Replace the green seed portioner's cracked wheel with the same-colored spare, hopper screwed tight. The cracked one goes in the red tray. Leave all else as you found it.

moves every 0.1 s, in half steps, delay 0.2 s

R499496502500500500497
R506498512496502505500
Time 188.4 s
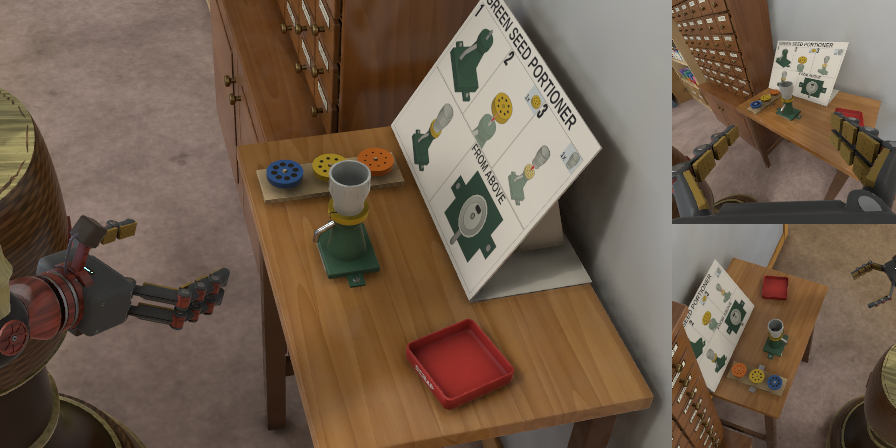C543 R458717468556537574579504439132e402594451

R520502527490504510491
R536506549485508516500
R549508564480512523490
R554508571477514528500
R554508571476514529491
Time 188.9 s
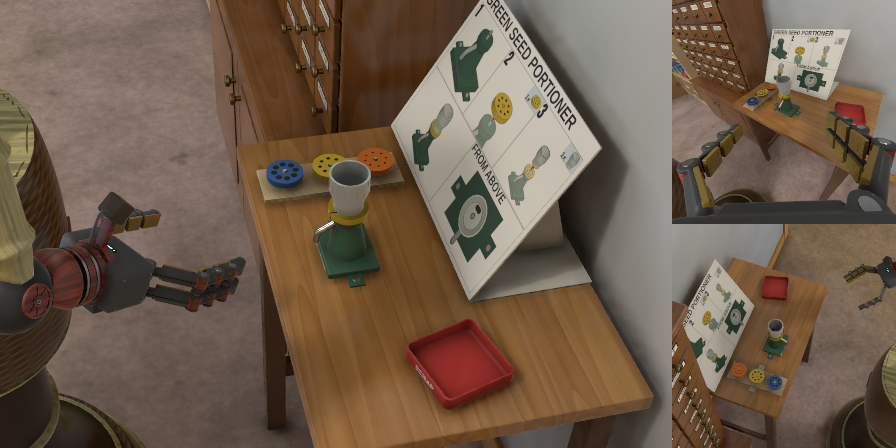C543 R466719477555550567575507434120e405588462

R556508569476514529500
R556508569476514529492
R554508568477514528500
R554506568477512528492
R554506568477512528500
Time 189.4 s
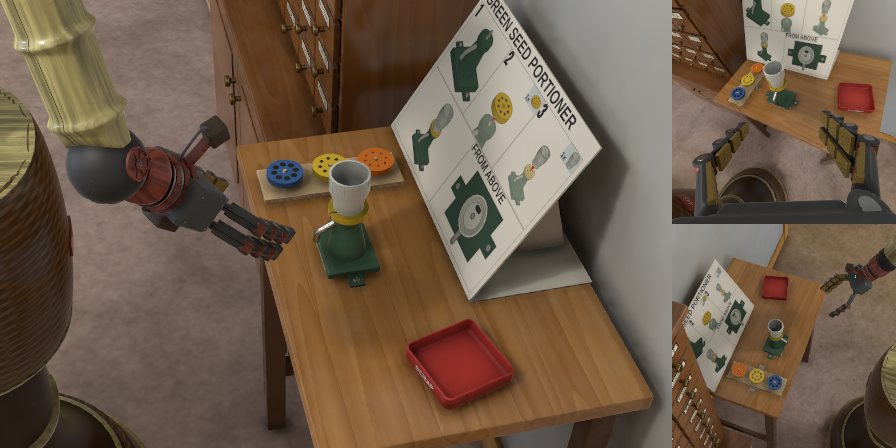C543 R481722496545576548564510424106e410577487

R557506568476514529491
R552508564478512526500
R547506558480510523500
R540504550483510520494
R538502549484510518500
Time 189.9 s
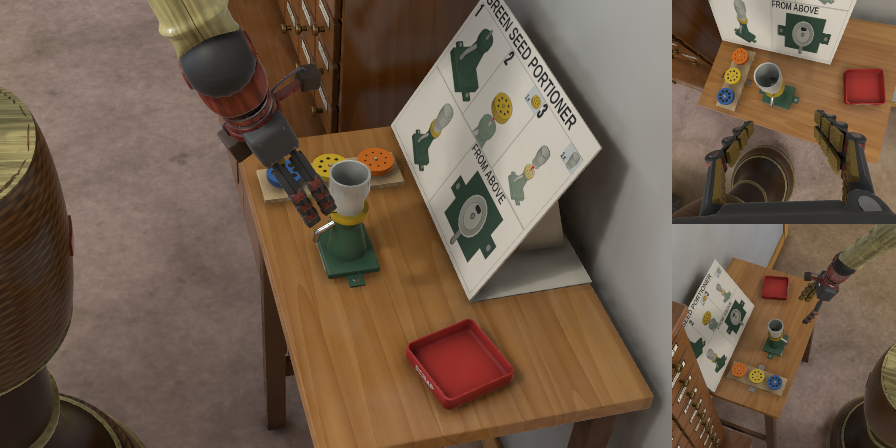C543 R495725513527592527553509416094e421573504

R537504548484510518500
R538504549483510520495
R544506555482512524500
R545506556480512523495
R541506546483512520500
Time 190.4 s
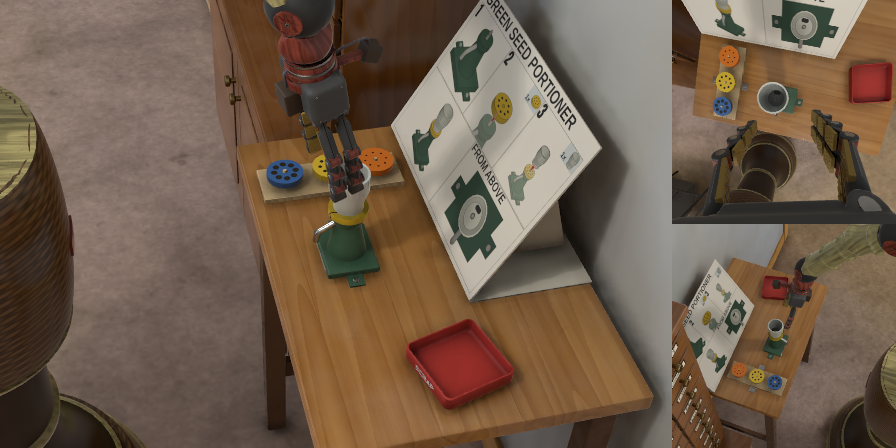C543 R505726526511599510544504410083e432577517

R528502533488508513500
R511498516494504508500
hold
hold
hold
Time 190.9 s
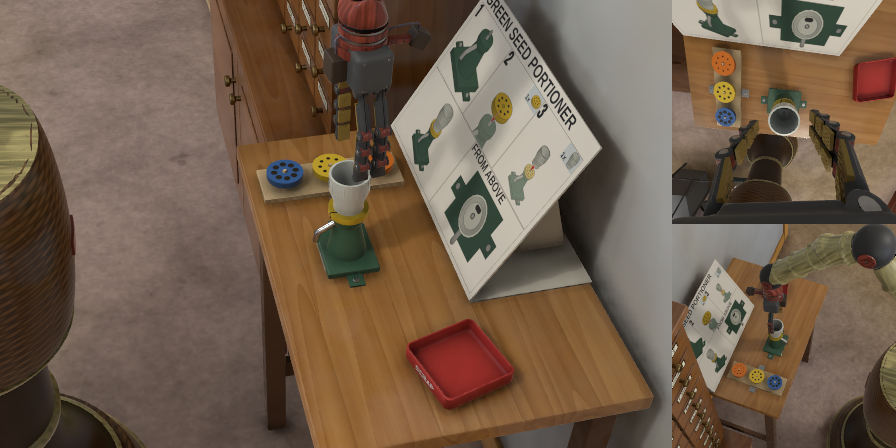C543 R512728534499600499538500408080e440583524

hold
hold
hold
R498496499
hold
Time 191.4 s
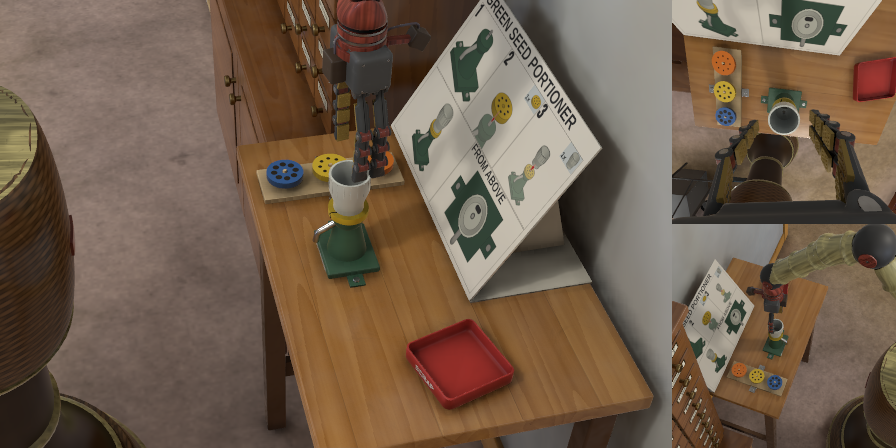C543 R512728534500600500538500408080e440583524

hold
R498500499500500500496
R497520498
R492542497501500498492
R491554496
R492548497501500498466
R494528498
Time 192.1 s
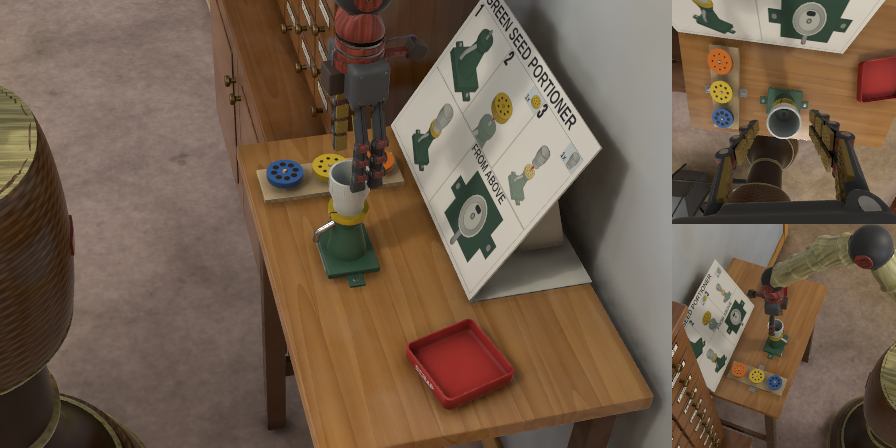C543 R511735534500600500538500408075e444586524

R497512498
hold
hold
R498500499500454500500
R498500499500410500500
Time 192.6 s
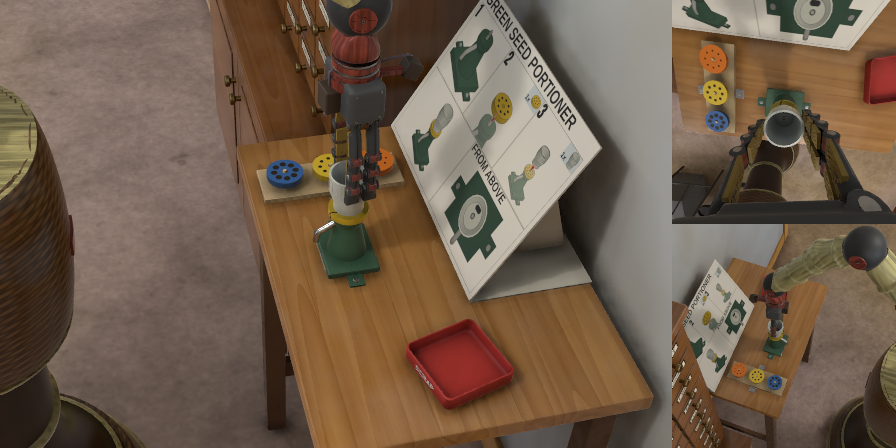C543 R511739534500600501538500408057e446588524

R498500499500386500500
R498500499500384500500
R498500499500384500500
R498500499500386500500
R498500499500386500500
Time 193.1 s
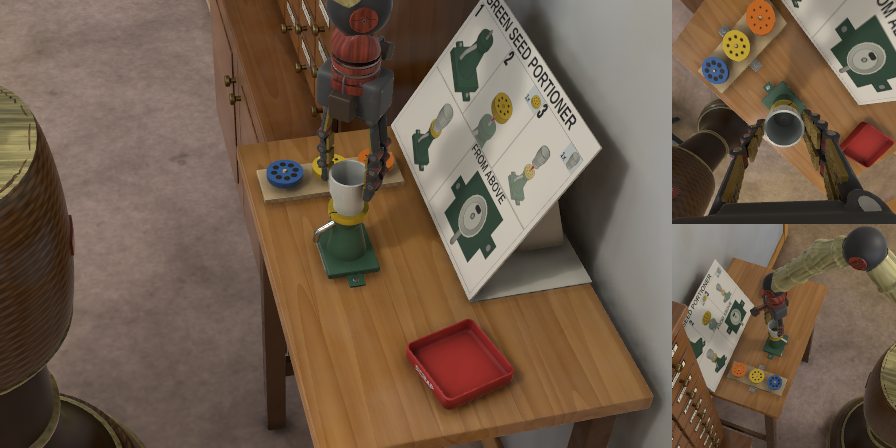C543 R511739534500600500597500474057e446588524

R498500499502384501500
R498500499502384501500
R498500499502386501500
R498500499502386501500
R498500499500384500500
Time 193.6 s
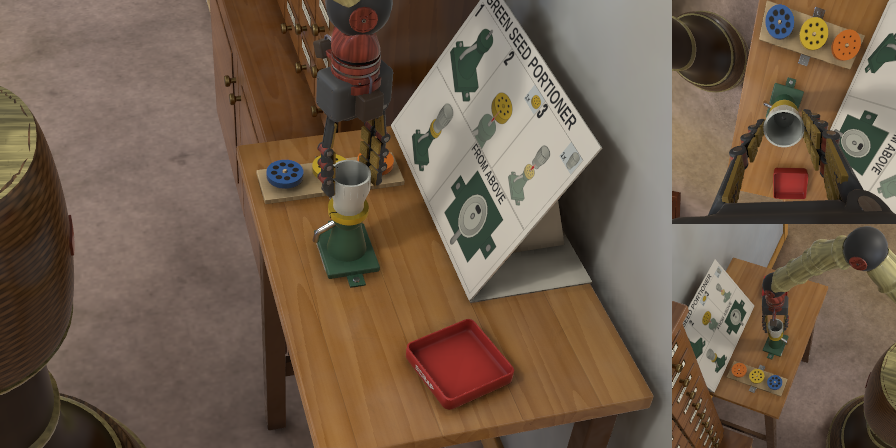C543 R511739534500600500572500569057e446588524

R498500499500384500500
R498500499500386500500
R498500499502386501500
R498500499502386501500
R498500499502384501500
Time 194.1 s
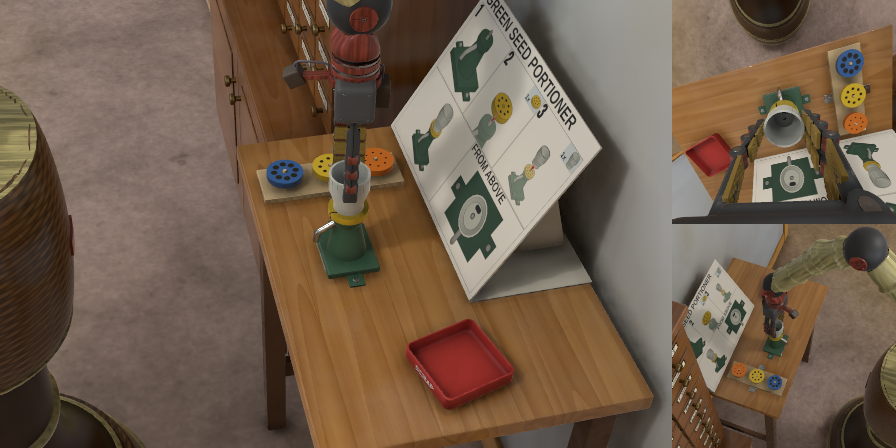C543 R510739533500600500488500599057e446588525

R498500499502384501500
R498500499502386501500
R498500499502386501500
R498500499502384501500
R498500499502384501500
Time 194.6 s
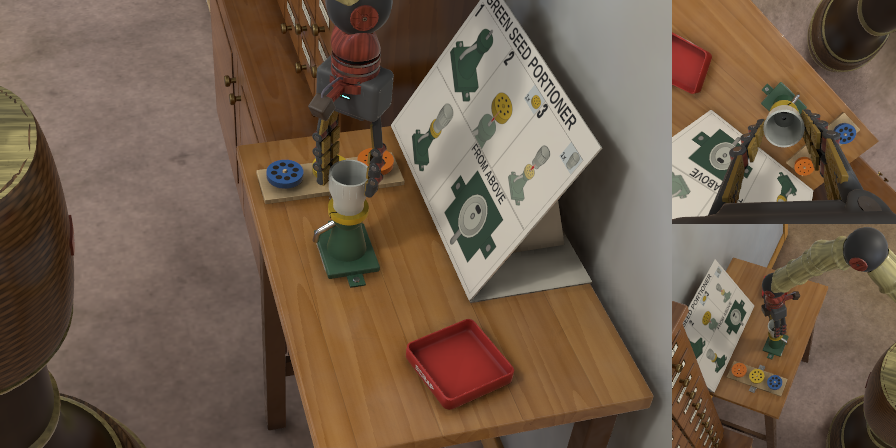C543 R511739533500600499405501532057e445589525

R498500499502386501500
R498500499500386503500
R498500499500384503500
R498500499500384503500
R498500499500386503500
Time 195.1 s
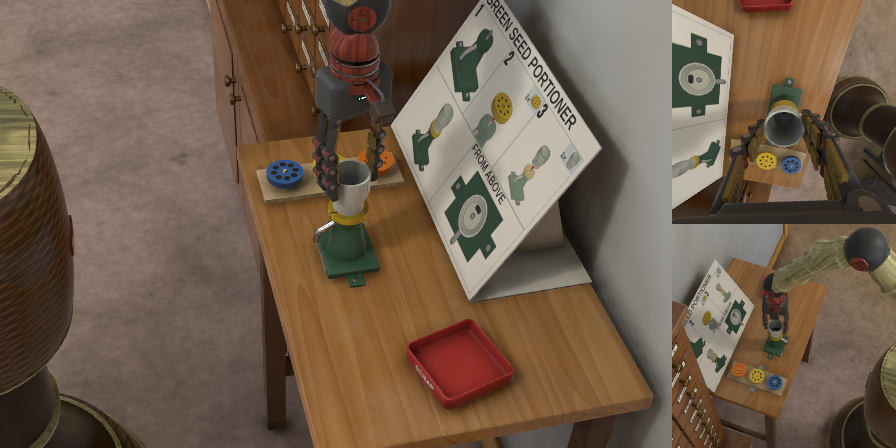C543 R511739533501600500424501435057e445589524

R498500499499392502510
R498500499500426500500
R498500499500462500500
hold
R498498499500504500500
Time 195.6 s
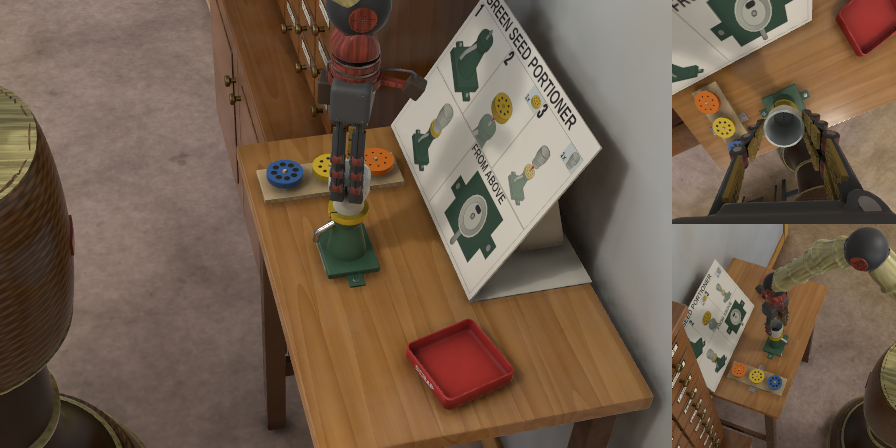C543 R511739533500600500486501401057e445589524

R497496498498546499500
R496496499498588499500
R497496500500610500500
R498496499500616500500
R500498497500616500500
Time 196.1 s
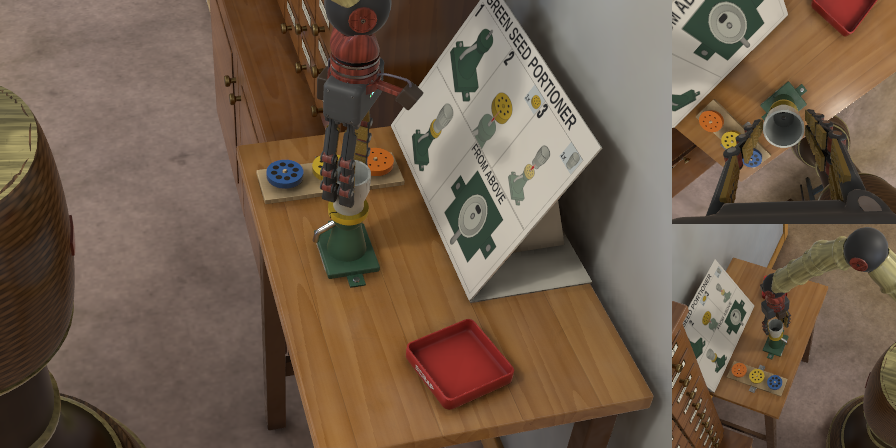C543 R511740534500600500442500419067e445589524

R498498499500616500500
R498496499500616500500
R498496499498614499500
R498496499498614499500
R498496499500616500500
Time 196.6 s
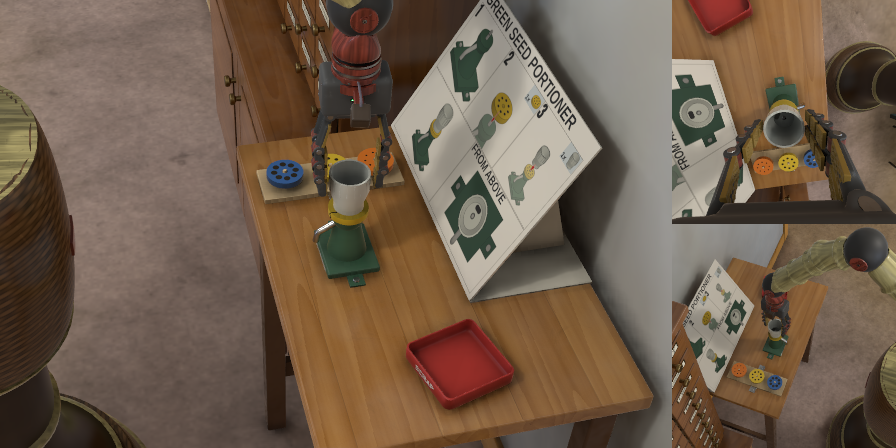C543 R511740533500600500400500510067e445589524

R498496499500616500500
R498496499500614500500
R498498499500614500500
R498498499500616500500
R498498499500616500500
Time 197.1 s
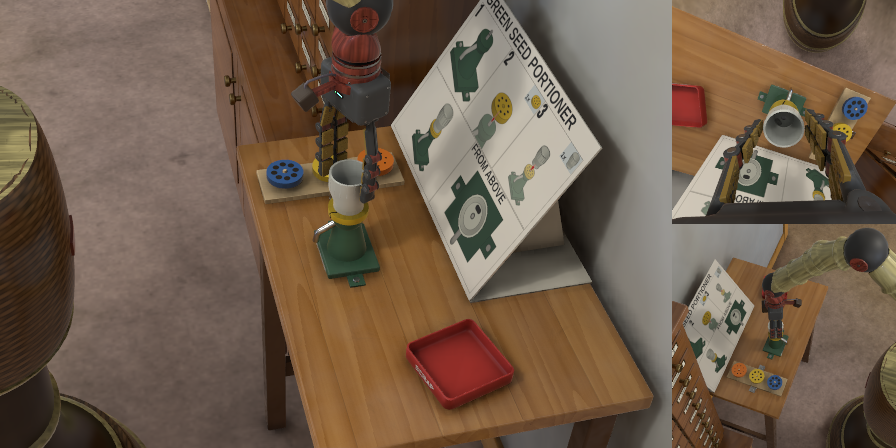C543 R511739534500600500458500591067e445589524

R498496499500616500500
R497496498500614500500
R497496498500614500500
R498496499500616500500
R498498499500616500500
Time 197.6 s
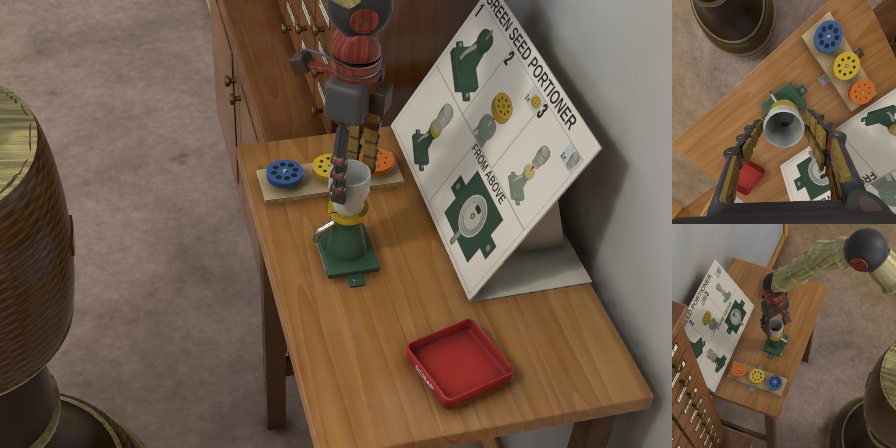C543 R511739533500600501557500582067e444589524

R498498499499614502500
R497498498499614502500
R498496499498616499500
R497496500498616499500
R497496500498614499500
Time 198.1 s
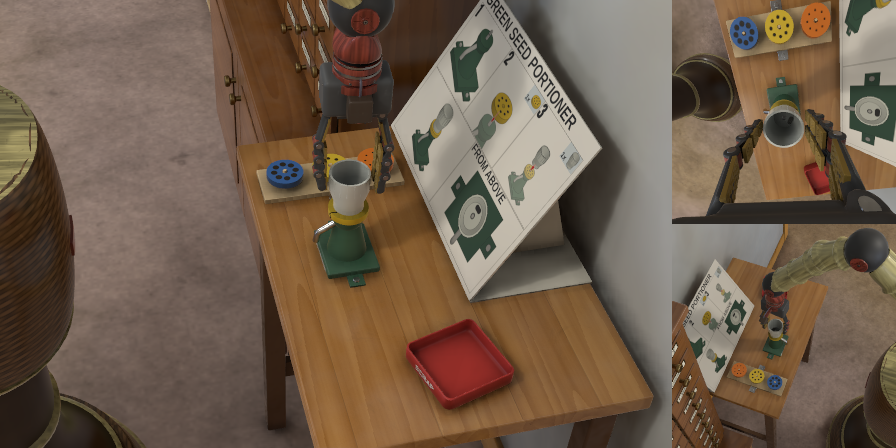C543 R511740533500600500600500491067e444590524

R498496499500614500479
R498496499500616500500
R498496499498608499500
R498498499498568499500
R498496499501526498500
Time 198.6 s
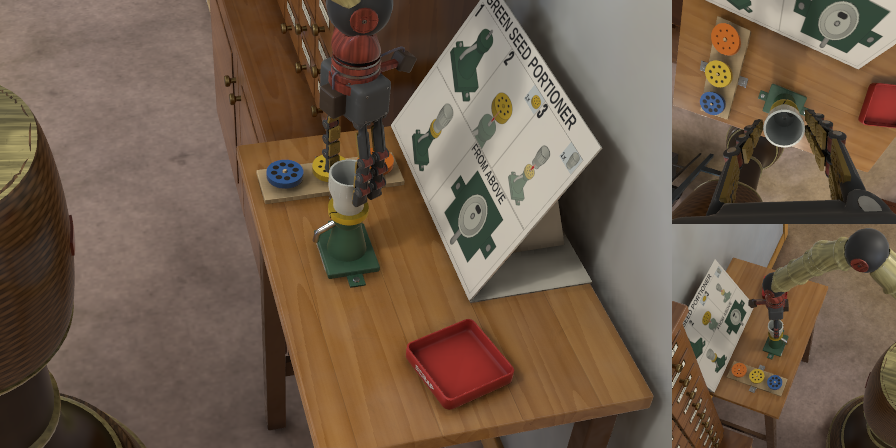C543 R511740533500600500544500410063e444590524

hold
R498498499500500500500
hold
hold
R498498499500454500500
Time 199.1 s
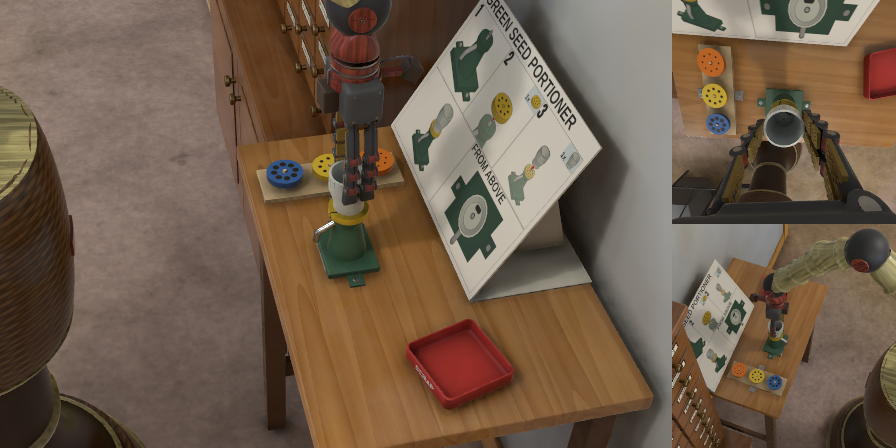C543 R511739533500600500533500406057e444589524

R498498499500408500500
R498498499500386500500
R498498499502386501500
R498498499502386501500
R500498500502386501500
